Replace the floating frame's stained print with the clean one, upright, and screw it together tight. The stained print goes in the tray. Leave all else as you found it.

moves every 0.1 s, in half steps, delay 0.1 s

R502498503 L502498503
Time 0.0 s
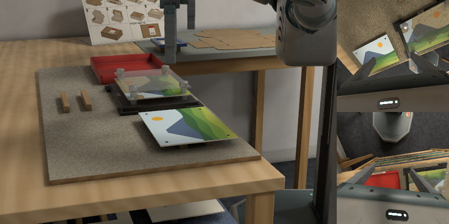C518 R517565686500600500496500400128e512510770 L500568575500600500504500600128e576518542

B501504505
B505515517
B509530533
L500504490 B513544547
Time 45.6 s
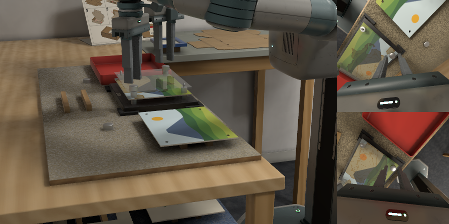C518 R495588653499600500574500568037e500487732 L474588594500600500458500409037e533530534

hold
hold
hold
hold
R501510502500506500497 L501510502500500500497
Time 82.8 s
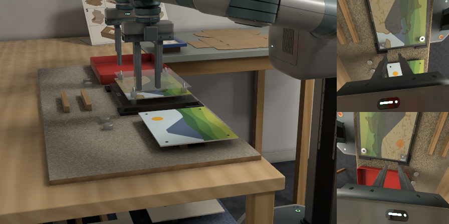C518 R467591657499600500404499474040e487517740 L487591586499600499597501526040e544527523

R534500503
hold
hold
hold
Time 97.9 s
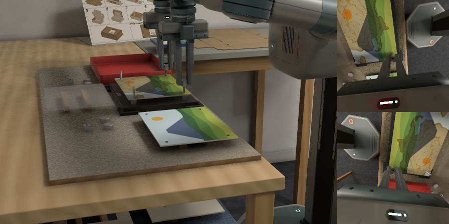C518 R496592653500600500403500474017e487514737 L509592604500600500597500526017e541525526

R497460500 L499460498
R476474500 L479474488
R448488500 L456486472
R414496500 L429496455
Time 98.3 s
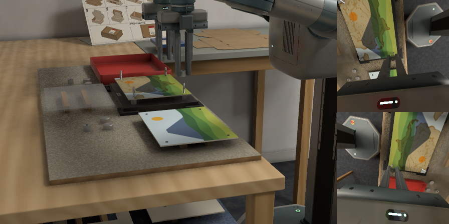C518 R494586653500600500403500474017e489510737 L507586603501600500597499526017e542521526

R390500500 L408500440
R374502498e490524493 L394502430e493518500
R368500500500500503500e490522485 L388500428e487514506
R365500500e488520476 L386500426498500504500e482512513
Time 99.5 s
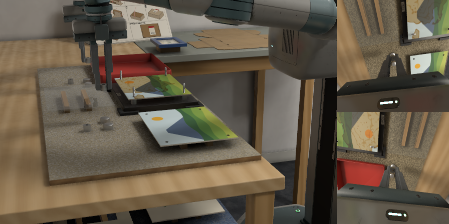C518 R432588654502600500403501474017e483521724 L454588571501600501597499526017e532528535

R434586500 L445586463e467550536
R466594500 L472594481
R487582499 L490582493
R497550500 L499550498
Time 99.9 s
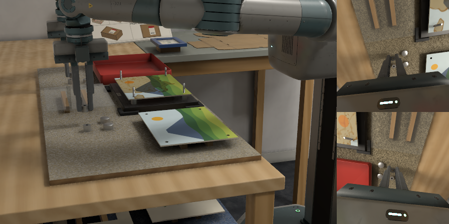C518 R420601654501600500403501474017e481530715 L444601565501600500597499526017e527535542

L503526500
hold
hold
R503500500
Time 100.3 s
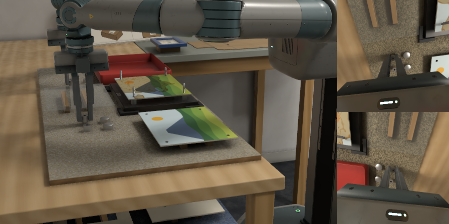C518 R420605654500600500403500474017e480534715 L444606565500600500597500526017e527538541

hold
R503504500 L501502502
R503510500 L503510500
R504514502 L503514500
L503510500
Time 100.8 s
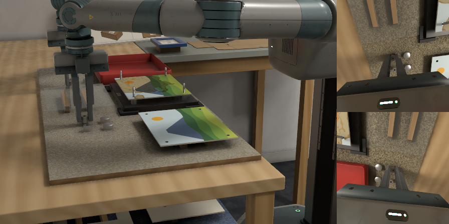C518 R420606654500600500403500474017e480534715 L444606565500600500597500526017e527539541

R501504502500500500514 L503504500500500500514
hold
hold
R503498500
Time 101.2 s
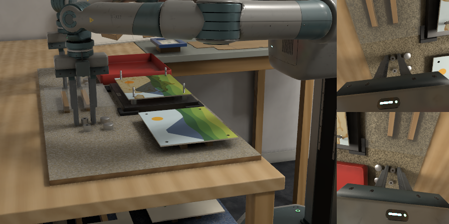C518 R420608654500600500403500474031e480535715 L444608565500600500597500526031e527539541

R503482500 L501482502
R503456500 L501456502
R507430503 L505432504
R516418501e508454497 L513418508
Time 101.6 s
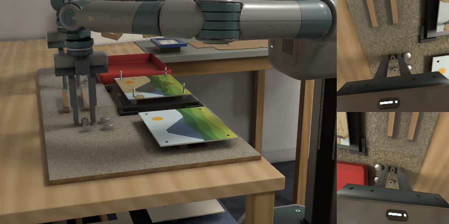C518 R420606654500600500403500474031e480534715 L444606565500600500597500526031e527538541

R541422506500500500503 L537420518500500500503
R579434508 L570434536e531462464
R613454511 L601454553e545470446
R637474514 L621474564e552476441
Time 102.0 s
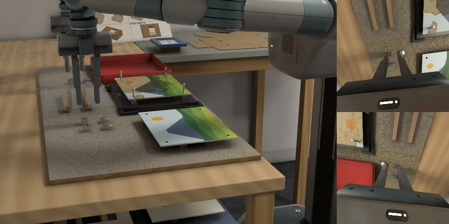C518 R425594654500600500403500474034e481526719 L448594567500600500597500526034e529532538

R647488514500500500503 L630488570502500499503
R651498516 L634498572
R652500515 L634500572
R651500513 L634500572e534490469
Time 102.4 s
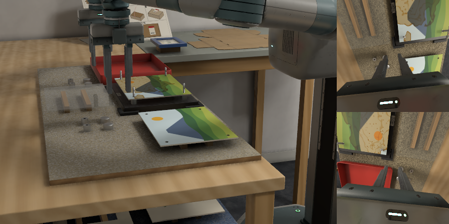C518 R447591656499600500403499474037e484520733 L468591577499600499597501526037e538528528

R640500514499500496503 L623500567500500497503
R619500512e510486525 L605500558
R585500509 L576502542
R549500504 L543500523
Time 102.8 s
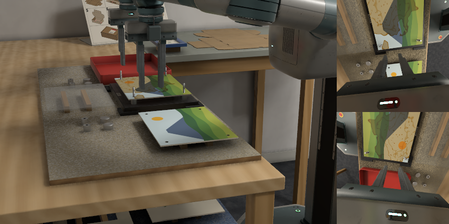C518 R470591657499600500403499474040e487518741 L488591587499600499597501526040e544526523

hold
hold
hold
hold
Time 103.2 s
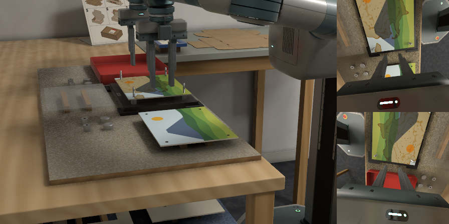C518 R476591657500600500403500474040e487516741 L494591590500600500597500526040e544526522

hold
hold
R502520499 L502520503
R502542499 L501542504
R502556499 L501556504
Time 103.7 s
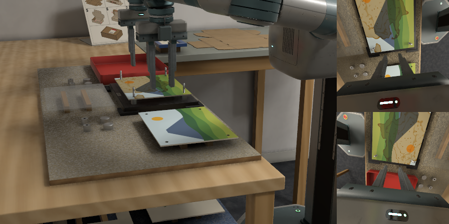C518 R476592657500600500403500474040e487517741 L494592590500600500597500526040e544526522

R500554497 L501554504
R505536489 L499536513
R507518483 L498518518
R508504484 L498504518
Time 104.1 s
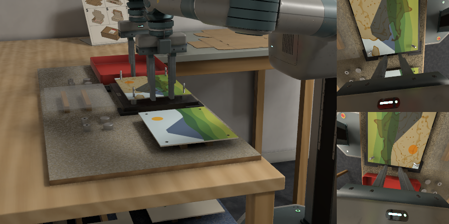C518 R476601656501600500403501474040e486522741 L493601591500600500597500526040e543531522

R505496489 L498496511
R506478491 L498478511
R506456491 L498458511
R506440491 L498440511e500468507
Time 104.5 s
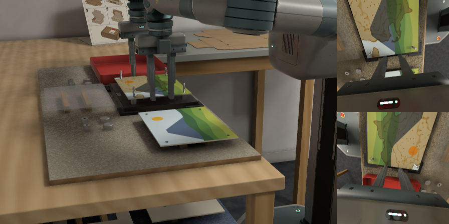C518 R476600656500600501403501474040e485522739 L493600592501600498597500526040e542531524

R506438491 L501438512e503466505
R506446491 L500446510
R504456495 L498458514
R495472518 L489472537
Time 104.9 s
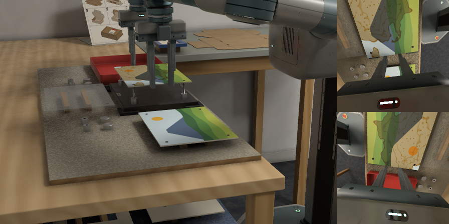C518 R476591656500600502403500474040e487517739 L493591592501600498597500526040e542526524

R487484548e512500552 L480484568
R475492586e520508581 L469492605
R468496614e529518607 L461494633
R462498630e536524617 L457496650
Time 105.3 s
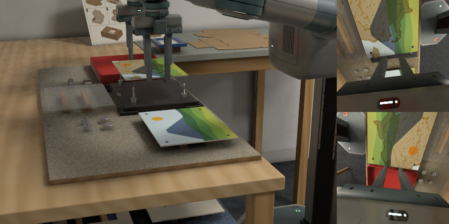C518 R473589665500600502403500474040e489516746 L490589601501600498597500526040e538524530

R461498635e541528618 L455498654
R461498635e546530614 L456498656
R461498635e549528605 L455498654
R461498635 L455498654
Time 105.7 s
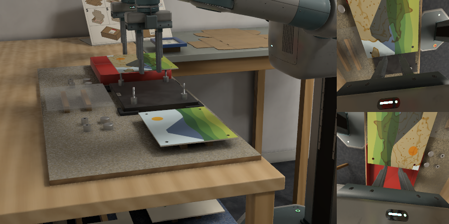C518 R467589688500600501403500474040e496520765 L484589624502600497597499526040e525522549

R461498635 L455498654
R461498635 L455498654e453506641
R460500634 L455500654e461508643
R462508630 L457508650e468512645
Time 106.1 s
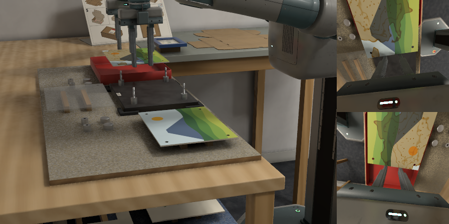C518 R460589712500600501403500474040e505525781 L477589648502600497597499526040e516522571

R465518620 L461518643e475522638
R475538589 L471538608
R487550551 L482550572
R497542517 L492542537
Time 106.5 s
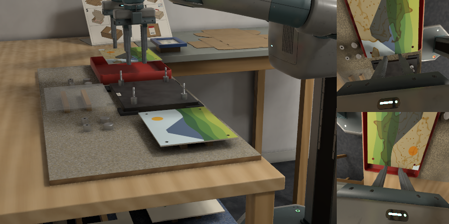C518 R454594732500600501403500474040e513530791 L471593668502600497596499526040e512525593

L497524520
hold
hold
R506498491
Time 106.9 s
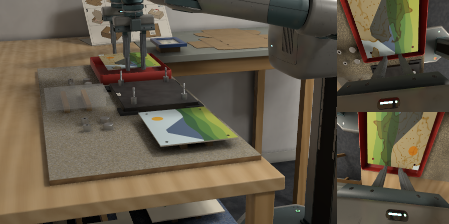C518 R454598734500600501403500474040e514532792 L471598670501600498597499526040e511529597

hold
hold
hold
R505500494 L499500513
R505504497 L497504517
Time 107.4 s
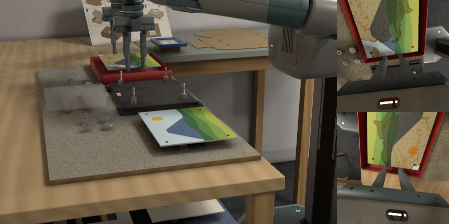C518 R453598734500600502403500474040e515532793 L471598670501600498597499526040e511529597

R505512497 L497512517
R505516494 L499516516
L501512512
R506504488
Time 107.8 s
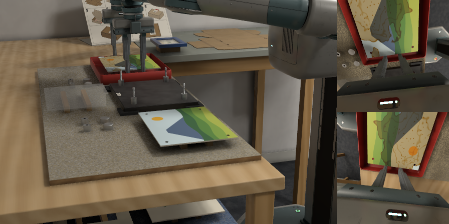C518 R453601735500600502403500474040e515533793 L470601671501600498597499526040e511530598

L501498509
hold
hold
R506510488 L500510510
R506524488 L500524510
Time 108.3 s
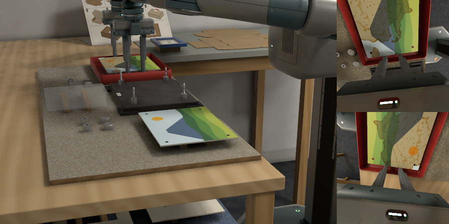C518 R453601735500600502403500474040e515534793 L470601671501600498597499526040e511531598

R506532488 L501532509
R505530489 L502530510
R506520488 L501518509
R506508491 L501508509
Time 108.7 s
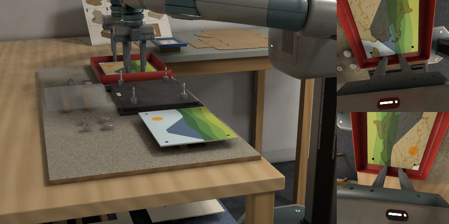C518 R453607735500600502403500474040e515535793 L470607671501600498597499526040e510534598

R505502494 L502500503
R503498500 L503498498e501496492
Re500496500 Le501498492
R503492500 L503492498
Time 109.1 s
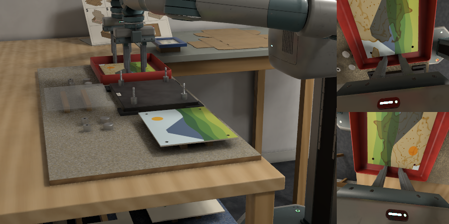C518 R453608735500600501403500474040e515536793 L471607671501600499597500526040e510534597

R503470500 L503472498
R503446500 L503448498
R502424499 L503424498
R505416497 L504416495
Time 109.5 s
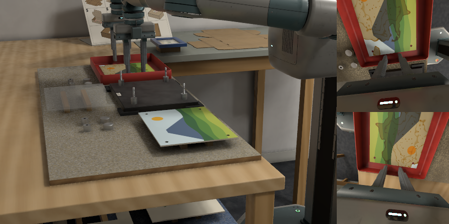C518 R453603735500600500403500474040e515534794 L471603671500600500597500526040e511532596

R508426480 L509426479e510458486
R516444457 L517444454
R528466422e470476465 L527468417
R536482391e461472452 L538482387
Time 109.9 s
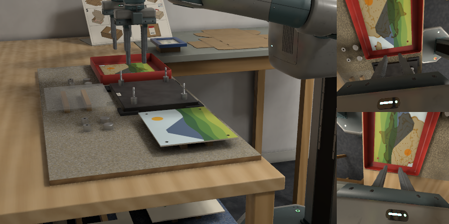C518 R455592731500600500403500474040e515531792 L472592667500600500597500526040e512525593

R544492371e452470439 L544494368
R548496363 L547496362
R548498363 L547498359
R548498363 L548498361e549504368
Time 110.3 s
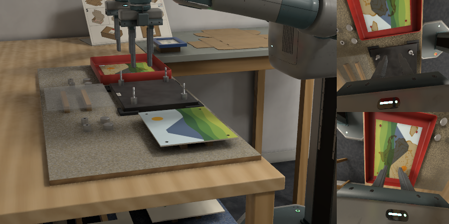C518 R460591711500600500403500474040e508526784 L478590646499600500597501526040e516523573

R547498362 L550500359e557500372
R547498362 L550498359
R548498361e448476395 L549498358
R548498361e452476390 L547498359
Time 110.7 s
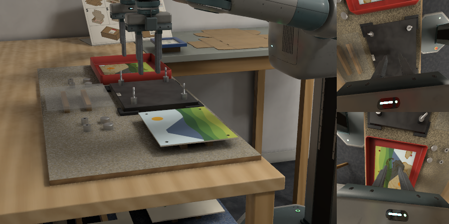C518 R467591689500600501403500474040e498522770 L485591623500600500597500526040e524523551

R547498362e456476386 L547498359
R547498362 L548498361
R548498363 L548498361
R548498363 L548498361
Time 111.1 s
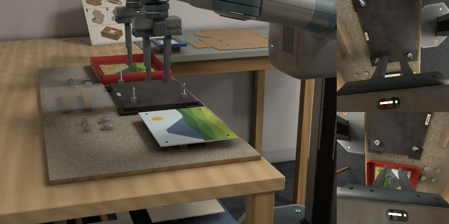C518 R473591666500600501403501474040e490518751 L491590600500600500597500526040e536524531

R548498363 L548498361e599514411
R548498363 L548498361
R548498363e491488362 L547498362
R546498364 L547498362
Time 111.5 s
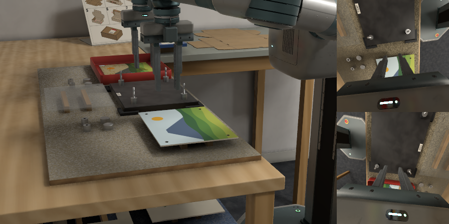C518 R480591643501600501403501474040e485516730 L498590577500600500597500526040e552527515

R545498363 L547500362
R546498364 L547498362e603520445
R546498364 L548498363e605516451
R546498364 L548498363
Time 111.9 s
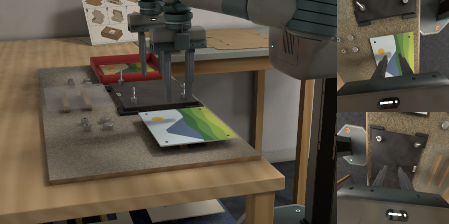C518 R487591620501600501403501474040e485514707 L505591554500600500597500526040e570531504

R546498364 L548498363
R545498366 L546498364
R546500367 L546500364
R545506373 L545504370
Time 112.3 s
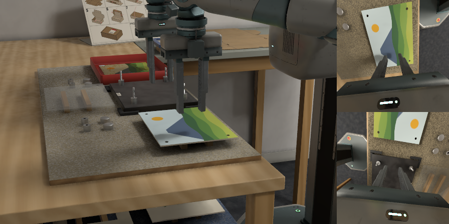C518 R494590597501600501403501474040e488515685 L511591531500600501597500526040e586534496

R536522401 L536520399
R524536434 L525534431
R510532469 L513532466e519508496
Le504502499
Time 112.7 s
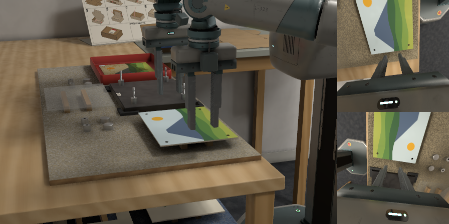C518 R499594581501600501403501474040e494519667 L517595514500600501597500526040e597538493

R502506499
hold
hold
hold
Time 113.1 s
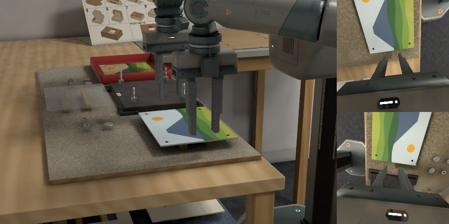C518 R499596580500600500403500474040e495520665 L517596513500600500597500526040e599538493

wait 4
R501498504 L500496503
hold
hold
hold
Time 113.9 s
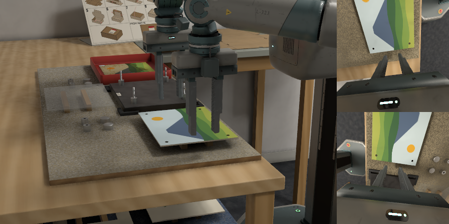C518 R499596580500600500403500474040e495520666 L517596513500600500597500526040e599538493

hold
R501516502 L501516504
R500534500 L499536506
R500548500e499524488 L496548505
R500546497e501524487 L496548505
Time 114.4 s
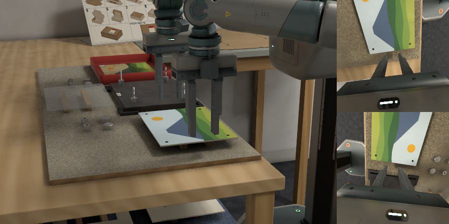C518 R499598580500600500403500474040e494522665 L516598514500600500597500526040e598539493

R503532490 L496530512
R507516485 L497514520
R507504485 L497502520
R504494492 L498494514
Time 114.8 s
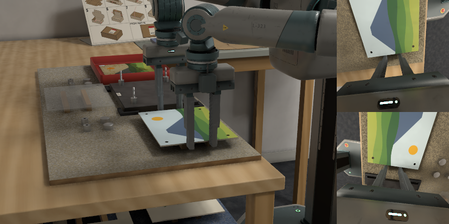C518 R499605579501600500403501474040e495525663 L516605515500600500597500526040e598541493

R503472493 L498472514
R504444495 L498444514
R503420500 L497420520
R502414513 L493414532
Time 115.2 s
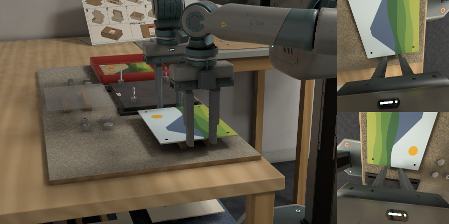C518 R498602579500600502403501474040e496523663 L515602515501600499596500526040e597540493

R489432550 L480432568e461468510
R475456589 L467456606e438468517
R464476619 L458478638
R460488634 L454488653
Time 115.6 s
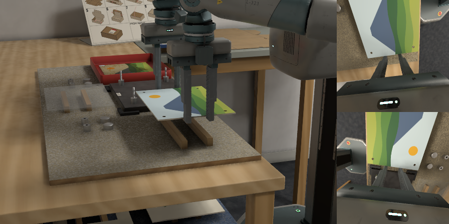C518 R497591586499600502403500474040e494516670 L514591522500600498596500526040e592535495

R460494638 L453492656
R462496637 L453496656
R462496637e472498637 L454498657e390482546
R460496638e479498637 L454498657e390478556
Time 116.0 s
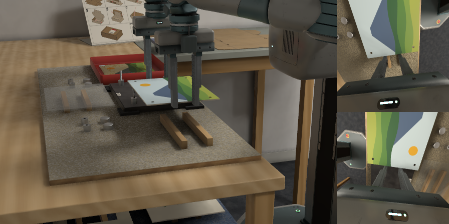C518 R490590609499600501403500474040e487514693 L507590545501600498596500527040e577532500

R460496638 L453498658e387478562
R460496638 L453496658e388482570
R460498638 L453498658e388484577
R463500634 L454498653e393488581
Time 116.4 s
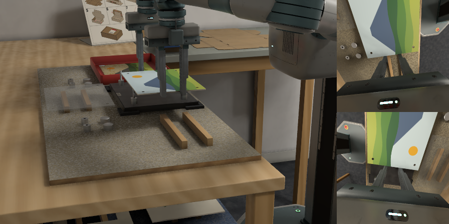C518 R483590632499600501403500474040e485514716 L500590568501600498596500527040e559528510

R469506612 L461506633e408494575
R478512584 L471512604
R489510547 L483512566
hold
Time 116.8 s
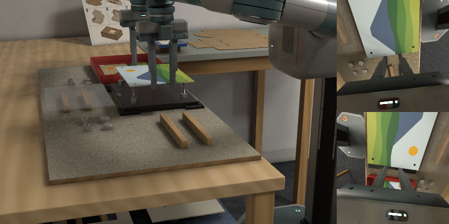C518 R477592653500600501403500474040e486516736 L494591589501600497596499526040e545526522

L497500520
hold
hold
R506502491 L498502511
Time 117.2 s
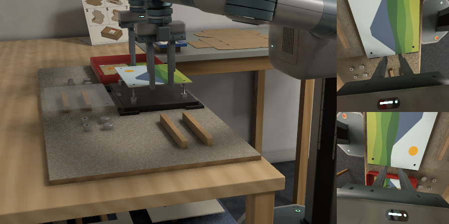C518 R476592656500600501403500474040e487517739 L493592592501600498596499526040e542526525

R506508491497502500500 L498506511504502502500
R506512491 L497512510
R506512491 L497512510
L500508510
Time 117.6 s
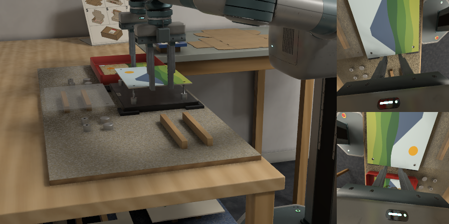C518 R476594656499600502403500474040e486517739 L493594592501600498597499526040e542527525

hold
hold
hold
hold
R506510491 L500510510
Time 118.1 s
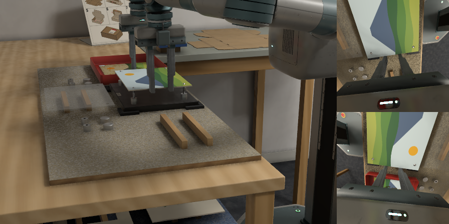C518 R476595656499600502403500475040e486518739 L493595592501600498597499526040e542528524

R506524491 L500524510
R506534491 L500534510
R506532491 L498534511
R506522491 L498522511
